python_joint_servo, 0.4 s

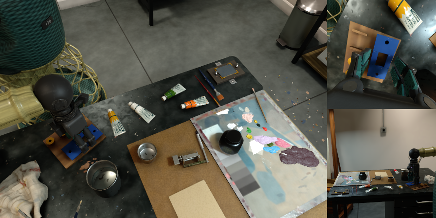R joints 112 73 70 128 -85 -87 -18, 559 -348 744, 0 0 -100, 95 -32 0, 64. Torso joints 396. Base. Camera 930 -573 1430, -21 52 -83, 92 39 1
arm.servo_j([1.947, 1.281, 1.221, 2.232, -1.481, -1.517, -0.316])
arm.gripper.move(0.064)
torso.move(0.396)
base.move(0.000, 0.000, 0.000)

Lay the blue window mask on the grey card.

arm.servo_j([1.937, 1.282, 1.209, 2.235, -1.497, -1.501, -0.314])
